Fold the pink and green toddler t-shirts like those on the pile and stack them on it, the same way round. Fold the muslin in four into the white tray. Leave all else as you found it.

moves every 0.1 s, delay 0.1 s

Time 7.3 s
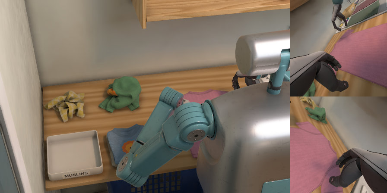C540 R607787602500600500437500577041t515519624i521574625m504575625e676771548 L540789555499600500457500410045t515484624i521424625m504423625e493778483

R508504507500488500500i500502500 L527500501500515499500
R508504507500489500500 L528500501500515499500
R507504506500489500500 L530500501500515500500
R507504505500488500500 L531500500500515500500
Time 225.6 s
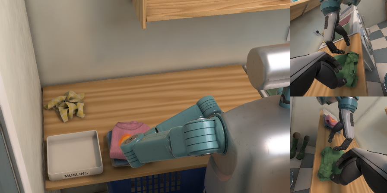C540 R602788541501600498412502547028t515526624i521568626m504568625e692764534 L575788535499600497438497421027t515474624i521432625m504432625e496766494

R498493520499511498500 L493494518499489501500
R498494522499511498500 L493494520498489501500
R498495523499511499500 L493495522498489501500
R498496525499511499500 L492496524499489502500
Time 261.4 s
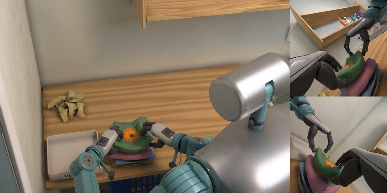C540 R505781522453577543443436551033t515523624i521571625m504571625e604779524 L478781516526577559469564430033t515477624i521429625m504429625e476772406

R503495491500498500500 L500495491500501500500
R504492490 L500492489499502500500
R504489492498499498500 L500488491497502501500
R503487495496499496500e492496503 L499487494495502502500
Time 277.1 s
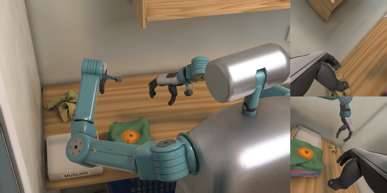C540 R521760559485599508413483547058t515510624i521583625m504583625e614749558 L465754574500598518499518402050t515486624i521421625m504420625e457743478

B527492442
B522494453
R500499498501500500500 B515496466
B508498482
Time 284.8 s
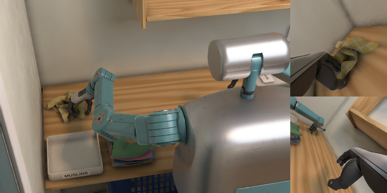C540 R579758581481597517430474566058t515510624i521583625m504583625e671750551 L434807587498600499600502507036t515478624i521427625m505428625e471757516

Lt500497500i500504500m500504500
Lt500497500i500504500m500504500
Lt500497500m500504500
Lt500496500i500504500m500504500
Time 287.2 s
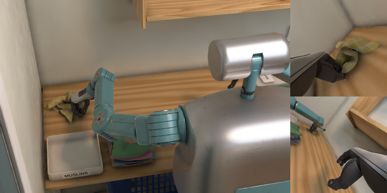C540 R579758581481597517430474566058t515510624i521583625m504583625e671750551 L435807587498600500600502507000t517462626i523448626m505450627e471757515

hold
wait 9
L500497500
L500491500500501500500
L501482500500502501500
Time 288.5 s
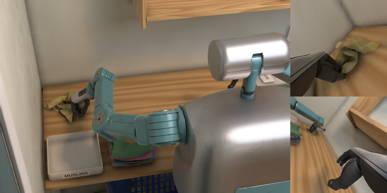C540 R579758581481597517430474566058t515510624i521583625m504583625e671750551 L435807587498600499600502507000t516463626i522448626m503450627e471757515

L502476499500503502500
L503474499500503502500
L504474499500504502500e490493496
L505474499500505503500
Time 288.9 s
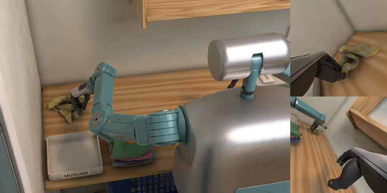C540 R579758581481597517430474566058t515510624i521583625m504583625e671750551 L435798586496600500600504503000t516463626i522448626m503450627e468756514

L507475498500506503500
L508475498500506503500
L509475498500505503500
L510475497500505503500
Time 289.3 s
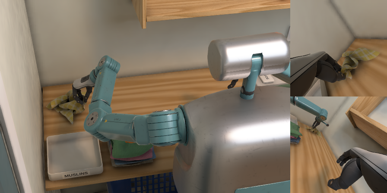C540 R579758581481597517430474566058t515510624i521583625m504583625e671751551 L438786586491600501599509495000t516463626i522448626m503451627e465754512

L511477496500505503500
L509482497500505503500
L506487498500503502500
L503493499
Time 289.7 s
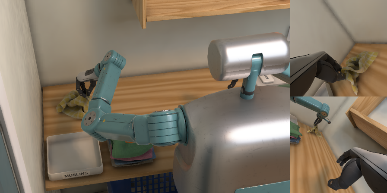C540 R579758581481597517430474566058t515510624i521583625m504583625e671751551 L442777584487599502598513487000t516463626i522448626m503451627e463752510

hold
hold
hold
hold
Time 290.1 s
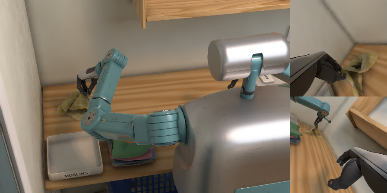C540 R579758581481597517430474566058t515510624i521583625m504583625e671751551 L443775584486599502598514487000t516463626i522448626m503451627e462752511

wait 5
Rt500506500i500495500m500495500 L501499500500501500500
R501500500500500501500 L503497500500502501500
R503500500499501502500i500495500m500495500 L505494500501504501500
R505500500498501502500t500504500m500499500 L507490499501506502500
R506500500497501502500t500512498i500492499m500496499 L509487499501507502500
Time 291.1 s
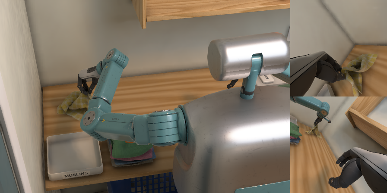C540 R580758581480596517430474567048t515515624i521578625m504578625e672751551 L444774584486599503598515484000t516463626i522448626m503451627e462752510

R507500500496502503500t500501500i500498500m500499500 L512485499501509503500
R509500500495503505500i500501500 L515481499501511503500
R510500500495503505500 L518479499501512504500
R510500500495502505500 L520478500502513504500e494493497
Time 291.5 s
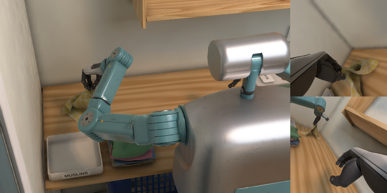C540 R583758581476596512434475570042t515519624i521575625m504577625e675751548 L449767584482598506594519471000t516463626i522448626m503451627e460751508

R510500500495502505500 L521479500502514504500e494492498
R510500501495503505500t500499500e515495489 L522480500502514504500
R510500500494503506500 L523481500501513504500
R509500500494503506500 L523481501502513504500
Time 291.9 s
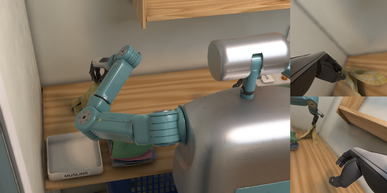C540 R587758581469595506438475575044t515518624i521576625m504577625e681749544 L458758584478597513585526454000t516463626i522448626m503451627e458748507

R509501500495503505500 L524482501502514503500
R508501500495503505500 L525483501502514503500
R507500500494503505500 L527484501503513502500
R506500500494503505500 L529485502503513502500
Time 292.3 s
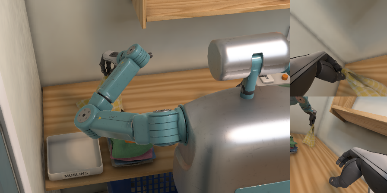C540 R590758580461592500443477579045t515517624i521576625m504577625e686748539 L468750585476595521572532439000t516463626i522448626m503451627e458747508

R506500500495503506500 L529486503503514502500
R506501499495503506500 L531486503503514502500
R505501499496503506500 L532487502504514502500
R504501499496502506500 L533487503504514502500e504496509
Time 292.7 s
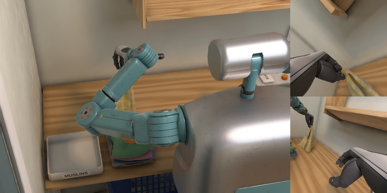C540 R593758580454588494449479583045t515517624i521576625m504577625e690747535 L481744586478593530558537427000t515463626i522448626m503451627e460746511

R504500499496503506500 L533487503503514502500
R505500499496503506500 L532486503503513502500
R505500499496503506500 L532486502503514502500
R504501499496503507500 L532485502503514502500
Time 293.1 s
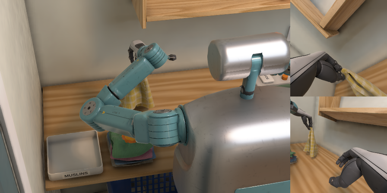C540 R594758580446583491454480587045t515517624i521577625m504577625e693746531 L495738588481590539540543419000t515463626i522449626m503451627e462745516

R504501499496503507500 L531484502503513501500
R504501499496503506500 L531483501503512501500
R504501500496503506500 L531482499503511500500
R504501499496503506500 L532481498503510500500
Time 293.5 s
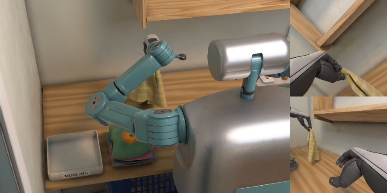C540 R596758579437577489460481590045t515517624i521577625m504577625e696745527 L509731589487588546523547415000t515463626i522449626m503451627e466743521

R504501499496503506500 L533480498503509500500
R503501499496503507500 L533479496503510500500e514487516
R503501499496503507500 L532478495503510500500
R503501499496503506500 L529477494503510500500
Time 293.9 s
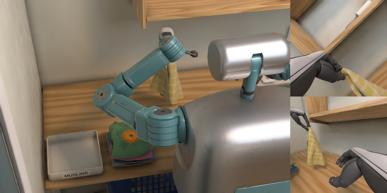C540 R597758579430570487466483592045t515517624i521577625m504577625e699743523 L523723588494586551511551415000t515463626i522449626m503451627e473739528

R503501499496503506500 L528477493503510500500
R502501499496503507500 L525476492503509500500
R502501499496503507500 L522475491503509500500
R502501499496503506500 L519474489502508500500
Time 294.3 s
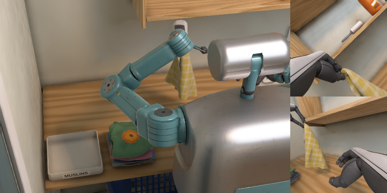C540 R598758578423562486472486595045t515517624i521577625m504577625e701742520 L535712585501584555499555416000t515463626i522449626m503451627e479733534

R502501499496503506500 L517474488502507500500e506476507
R502501499496503505500 L515475487502506500500e500470504
R501501499497502504500 L512477488502505500500e497470501
R500500499498501504500 L509482490501504499500e496474499
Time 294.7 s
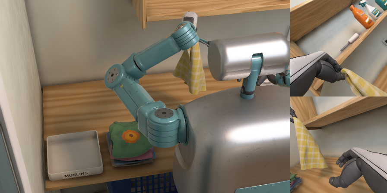C540 R598758578417554486477489597045t515517624i521577625m504577625e702741517 L543701581507582557489558419000t515463626i522449626m503451627e482723537

R500500500498501503500 L506485492501503499500e494478497
R500500500498501502500 L504490494e495483497
R500500499499501501500 L502494496500501500500e495488497
L501498498e497494498
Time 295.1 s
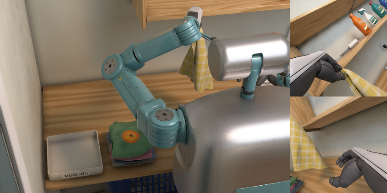C540 R598758578415550486479491597045t515517624i521577625m504577625e702741516 L546695577510581558486559420000t515463626i522449626m503451627e480714537

hold
hold
hold
hold
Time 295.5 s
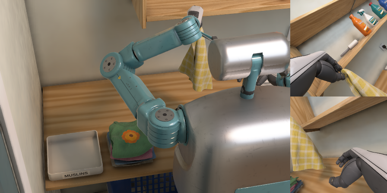C540 R598758577414550486480492598045t515517624i521577625m504577625e702741516 L547694576510581558486559420000t515463626i522449626m503451627e479712536

hold
hold
hold
hold
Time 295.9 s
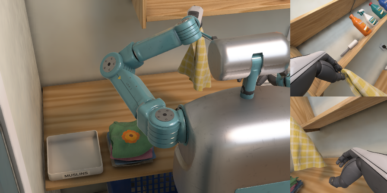C540 R598758577414550486479492598045t515517624i521577625m504577625e702741516 L547694577510581558486559420000t515463626i522449626m503451627e479712536

hold
hold
hold
hold
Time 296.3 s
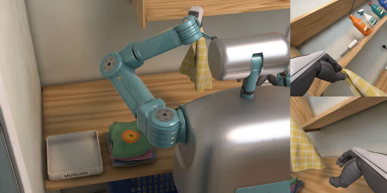C540 R598758577414550486479491598045t515517624i521577625m504577625e702741516 L547694577510581558486559420000t515463626i522449626m503451627e479712536

hold
hold
hold
hold
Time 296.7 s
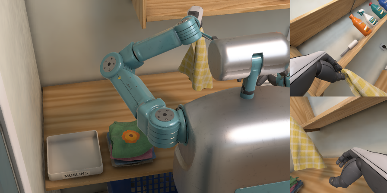C540 R598758577414550486479491598045t515517624i521577625m504577625e702741516 L547694577510581558486559420000t515463626i522449626m503451627e479712536

hold
hold
hold
hold
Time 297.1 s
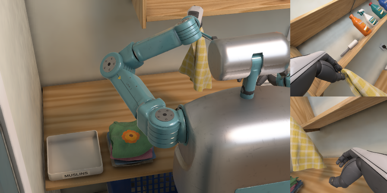C540 R598758577414550486479491598045t515517624i521577625m504577625e702741516 L547694577510581558486559420000t515463626i522449626m503451627e479712536

hold
hold
hold
hold
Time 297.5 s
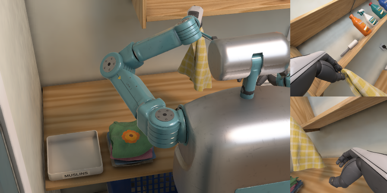C540 R598758577414550486479491598045t515517624i521577625m504577625e702741516 L547694577510581558486559420000t515463626i522449626m503451627e479712536

hold
R501500500 L497501501
R503499500501500499500 L493503502500500501500
R506498500501499498500 L487506503499500502500
R508497500501498497500 L482509505499500502500
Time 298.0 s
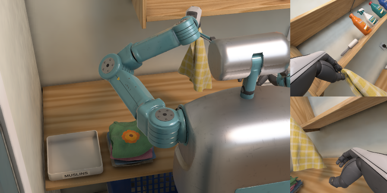C540 R599758577415551487479491597045t515517624i521577625m504577625e702740516 L545695577509581558486558420000t515463626i522449626m503451627e478713536

R511496500502498495500 L476514506498500503500
R514495500503498494500 L472518507498500504500
R515495499503497494500 L470521508498500504500
R515495499503497494500 L470523507497500504500
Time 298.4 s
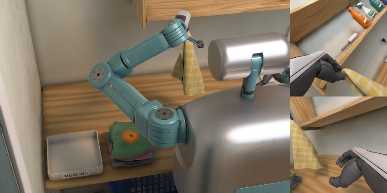C540 R605756577419557486475489596045t515517624i521577625m504577625e706728516 L534702580505583555483555419000t515463626i522449626m503451627e470718530

R515495500503498493500 L472526506497500504500
R516494501503498493500 L474527506497499505500
R516494500503497493500 L477529505497499507500
R516495500503497493500 L479530504497499508500
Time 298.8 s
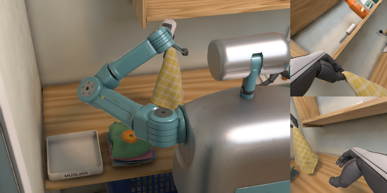C540 R611754577426566486471488595045t515517624i521577625m504577625e706708516 L522713582499586552480550416000t515463626i522449626m503451627e461726521

R516496500503497493500 L479534503497498509500
R515496500503497494500 L482536503496497510500
R515496500502497494500 L491533502496498510500
R515497501502497493500 L501529501497498508500
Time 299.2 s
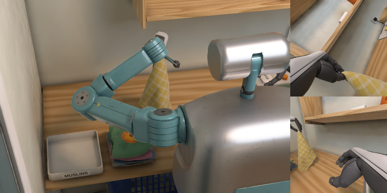C540 R618753577433573486466486593045t515517624i521577625m504577625e707704511 L513728583486587547476543413000t515463626i522449626m503450627e456732514

R515497501503498493500 L517525500498499504500
R515497501503498493500 L531522500498500502500e520507521
R515498501503497493500 L539518500498500501500
R515498502504497494500 L541517499498500500500
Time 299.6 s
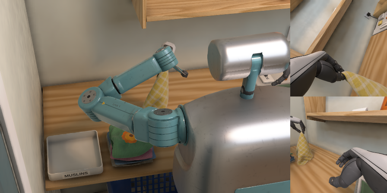C540 R625752578442580487461486591045t515517624i521577625m504577625e707700508 L522738583480588544474538411000t515463626i522449626m503450627e461736518

R515498502504497494500 L539517498498501499500
R514498501504498494500 L536516497497501498500
R513498501504498494500 L535515497
R514499501504497493500 L536516497498501498500
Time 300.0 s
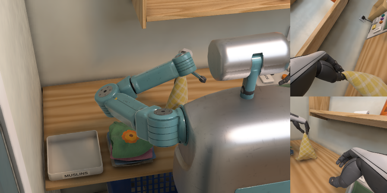C540 R632751579449586490456484589045t515517624i521577625m504577625e707698505 L538745582482590541474536410000t515463626i522449626m503450627e473740528

R514499501504497493500 L536517497498502498500e527507513
R514498502504498494500 L535517497498502498500
R514498502504498494500 L533517497498502497500
R514499502504497494500 L533519496498503496500
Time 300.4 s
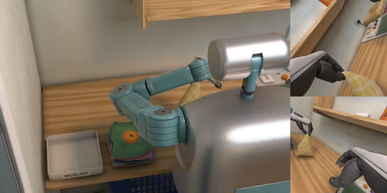C540 R638751580458591494451483586045t515517624i521577625m504577625e706697503 L553752581485591539473534410000t515463626i522449626m503450627e485743534

R513499501504497494500 L531520496499503496500
R512499502504498495500 L529519497500503497500
R510500501503498495500 L524517498499502497500
R508500501502499496500 L519513498499502498500
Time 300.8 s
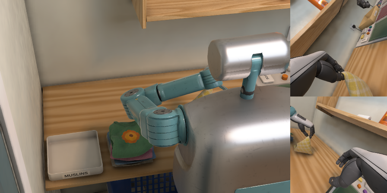C540 R644750581466594498447482583045t515517624i521577625m504577625e706696500 L567760580491592538472534410000t515463626i522449626m503450627e494749535

R505500501502499497500 L513509498500502498500
L507506499
R501500500 L503503500
hold
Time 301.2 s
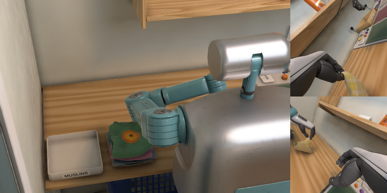C540 R646750581469595499445483582045t515517624i521577625m504577625e706695500 L572764579494592538471534411000t515463626i522449626m503450627e498752535

hold
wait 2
L505503499e503498501
L511507498499500499500
L519512498499501498500
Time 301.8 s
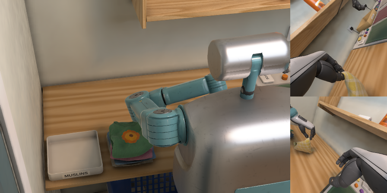C540 R646750581469595499445483582045t515517624i521577625m504577625e706695500 L572765579494592538471534411000t515463626i522449626m503450627e498752535

L526517498499501498500
L529519498499501498500
L530520497499501497500
L529520497500501497500e521508498
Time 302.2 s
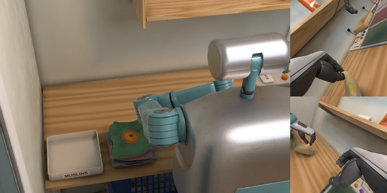C540 R646750581469595499445483582045t515517624i521577625m504577625e706695500 L583771578497593536471534410000t515463626i522449626m503450627e506755535

L530521497500501497500e519501501
L529520498499502497500e518496503
L529520498498502497500e519499500
L529521497497502497500e520505496
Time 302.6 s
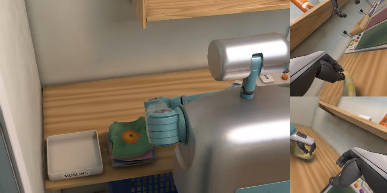C540 R646750581469595499445483582045t515517624i521577625m504577625e706695500 L595780578501594535471534411000t515463626i522449626m503450627e515756535

L528522497497503496500e519508494
L528521498497503496500e518507494
L526520499498503497500
L520515499498503498500
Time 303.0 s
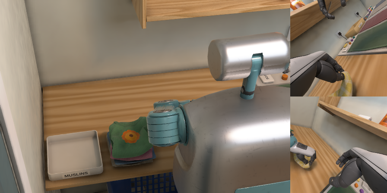C540 R646750581469595499445483582045t515517624i521577625m504577625e706695500 L608789576507595531469532410000t515463626i522449626m503450627e524759533

L513510499499502498500
L507505499
L502502500
hold
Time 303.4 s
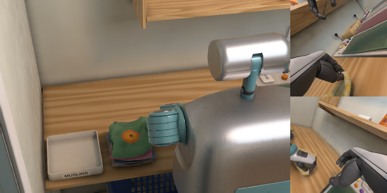C540 R646750581469595499445483582045t515517624i521577625m504577625e706695500 L614794576510595529468531411000t515463626i522449626m503450627e528760531

hold
hold
L501500500t505462481
Lt503474489i498513494m501505495
L502501500t501499497i499491500m501487500
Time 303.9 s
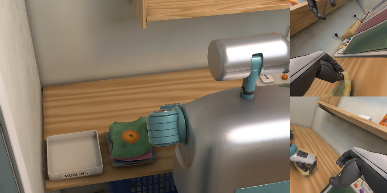C540 R646750581469595499445483582045t515517624i521577625m504577625e706695500 L615794576510595529468531411000t515463626i522449626m503450627e528760531

Lt500517499i500480500m501481499
L502501501t500521500i499480500m501478500
Lt500518500i499484499m501486499
L502500500t500507499i499493499
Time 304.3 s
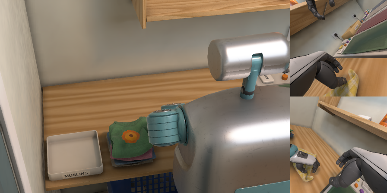C540 R646750581469595499445483582045t515517624i521577625m504577625e706695500 L615795576510595529468531411034t515478625i522430626m504429626e529760531

L502500500t500501500m500499499
L502501500
L501500500
L501495500
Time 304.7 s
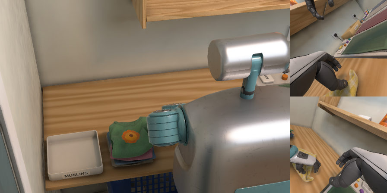C540 R646750581469595499445483582045t515517624i521577625m504577625e706695500 L616795576510595529468531411041t515481624i521425625m504426625e530760531

L500488500
L498478500
L495469499499500500500e496486510
L492465499e493476516
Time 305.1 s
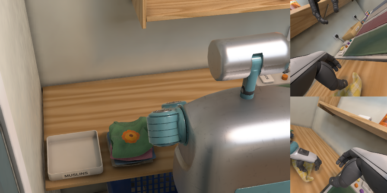C540 R646750581469595499445483582045t515517624i521577625m504577625e706695500 L616788576510595529468531411040t515481625i521425625m504426625e530759532

L488464498499499500500e490468520
L481465497498498500500e484462521
L474467495498497501500e479462519
L469469494498497501500e474463515
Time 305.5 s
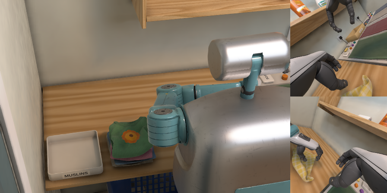C540 R646750581469595499445483582045t515517624i521577625m504577625e706695500 L609773575510596528469529409040t515481625i521425625m504426625e525746539

L465472493498497501500e470465512
L463476493498497501500e469469508
L463481493498497501500e469480503
L463485493497496501500e470489499
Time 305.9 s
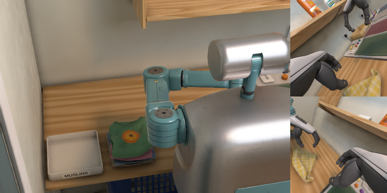C540 R646750581469595499445483582045t515517624i521577625m504577625e706695500 L594762572508596526473527408040t515481625i521425625m504426625e512732544

L463487493497496501500e471494497
L463488493498496501500e471495496
L462490492498495501500e470496494
L460491491498495501500e468496492
